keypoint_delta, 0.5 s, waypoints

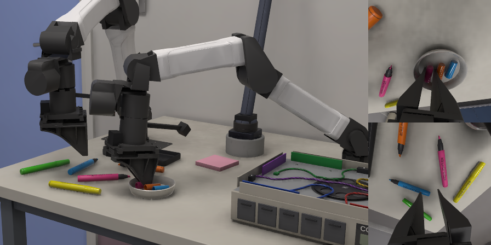R -221 387 1324, 0 100 2, 17 2 -99, 34. L -76 436 1238, -10 99 -5, 47 0 -88, 17. Camera 452, 0 24 97, 100 -1 0

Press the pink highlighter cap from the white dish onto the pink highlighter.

R507501495 L504491498493501518506500494
